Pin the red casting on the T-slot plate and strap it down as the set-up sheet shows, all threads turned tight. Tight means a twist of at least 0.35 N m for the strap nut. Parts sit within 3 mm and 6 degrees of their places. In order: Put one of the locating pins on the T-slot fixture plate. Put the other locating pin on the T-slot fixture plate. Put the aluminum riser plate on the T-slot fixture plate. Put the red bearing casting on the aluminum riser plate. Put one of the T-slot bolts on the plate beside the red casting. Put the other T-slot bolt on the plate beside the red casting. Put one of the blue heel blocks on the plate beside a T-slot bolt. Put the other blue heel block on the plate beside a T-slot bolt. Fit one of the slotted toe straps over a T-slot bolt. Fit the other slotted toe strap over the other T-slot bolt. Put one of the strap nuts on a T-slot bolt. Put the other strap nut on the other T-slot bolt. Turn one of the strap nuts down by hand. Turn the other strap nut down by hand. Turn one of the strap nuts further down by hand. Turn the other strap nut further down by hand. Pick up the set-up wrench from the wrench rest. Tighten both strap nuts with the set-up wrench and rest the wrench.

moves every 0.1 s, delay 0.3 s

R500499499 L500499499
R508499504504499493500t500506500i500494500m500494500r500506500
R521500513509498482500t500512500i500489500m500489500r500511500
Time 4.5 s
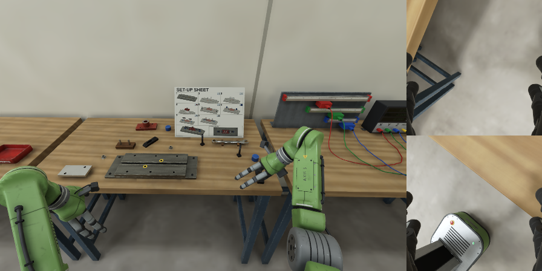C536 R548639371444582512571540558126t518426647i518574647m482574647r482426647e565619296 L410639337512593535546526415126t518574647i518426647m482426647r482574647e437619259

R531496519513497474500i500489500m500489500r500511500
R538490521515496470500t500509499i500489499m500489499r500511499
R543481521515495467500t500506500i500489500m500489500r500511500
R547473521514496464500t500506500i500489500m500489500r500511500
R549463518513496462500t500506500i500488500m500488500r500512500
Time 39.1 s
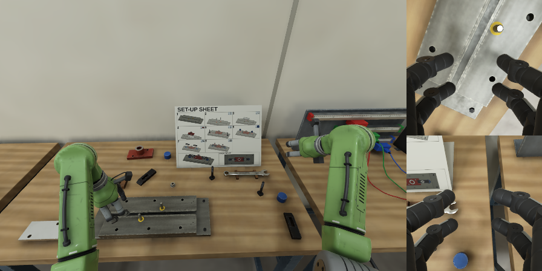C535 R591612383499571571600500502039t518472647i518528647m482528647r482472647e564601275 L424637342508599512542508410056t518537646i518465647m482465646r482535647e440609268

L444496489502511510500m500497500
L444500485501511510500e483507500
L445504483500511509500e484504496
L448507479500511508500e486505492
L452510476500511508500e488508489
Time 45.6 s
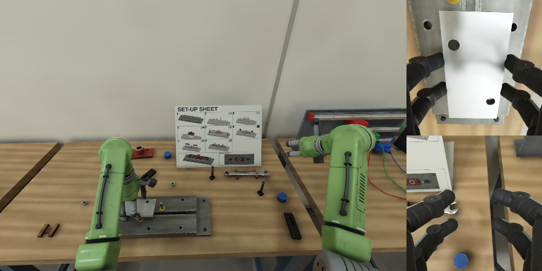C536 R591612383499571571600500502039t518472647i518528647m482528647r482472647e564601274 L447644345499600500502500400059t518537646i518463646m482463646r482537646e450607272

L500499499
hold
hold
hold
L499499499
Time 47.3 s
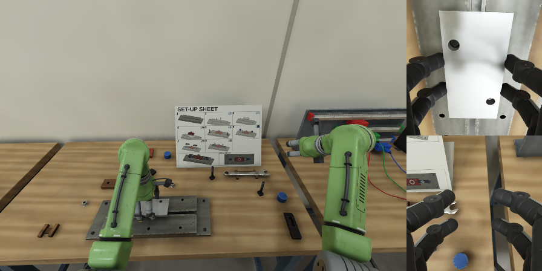C536 R591612383499571571600500502039t518472647i518528647m482528647r482472647e564601274 L453647346500600500503500400059t518537646i518463646m482463646r482537646e451608272

L500505498
L500504499
L499504499
L499504499
Re500500500 L500504499e500508502
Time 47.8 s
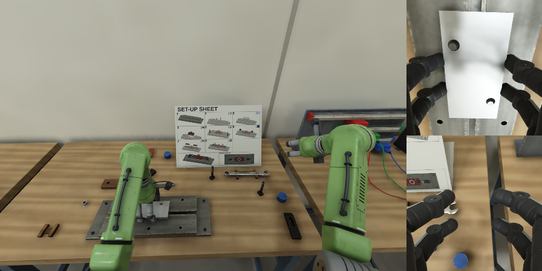C536 R591612383499571571600500502039t518472647i518528647m482528647r482472647e564601274 L453650346500600500503500400059t518537646i518463646m482463646r482537646e451610272

L500504499e500507502
L499505499
L499505499
L500503499
hold
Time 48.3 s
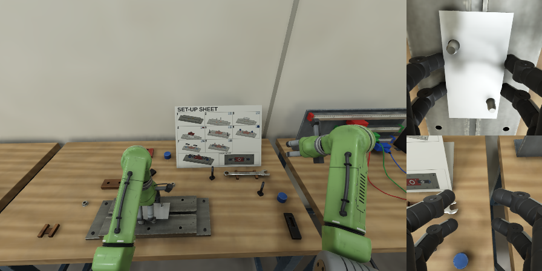C536 R591612383499571571600500502039t518472647i518528647m482528647r482472647e564601274 L453654346500600500503500400059t518537646i518463646m482463646r482537646e451614272

hold
L500499499
hold
hold
hold
hold
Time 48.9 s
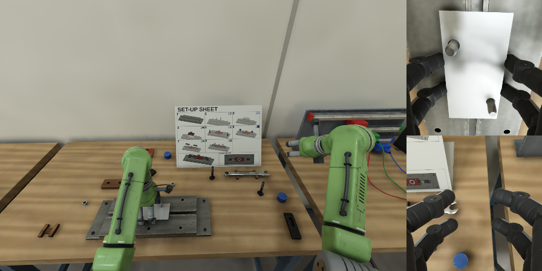C536 R591612383499571571600500502039t518472647i518528647m482528647r482472647e564601274 L453654346500600500503500400059t518537646i518463646m482463646r482537646e451614272

hold
Lt500493499i500510499m500510499r500489499
Lt500499500i500501500m500501500r500499500
Lt500501500i500499500m500499500r500501500
Lt500502500i500499500m500499500r500502500
L499500499t500502500i500498500m500498500r500502500
Lt500503500i500497500m500498500r500502500
Lt500505500i500494500m500494500r500506500
Lt500504500i500493500m500495500r500506500
Li500493500r500506500
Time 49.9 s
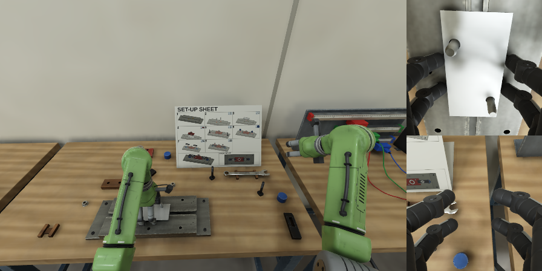C535 R591612383499571571600500502039t518472647i518528647m482528647r482472647e564601274 L453654346500600500503500400064t518541647i518460647m482460647r482540646e451614272

Lm500499500r500504500
Lr500503500
hold
Li500502500r500501500
hold
Lr500498500
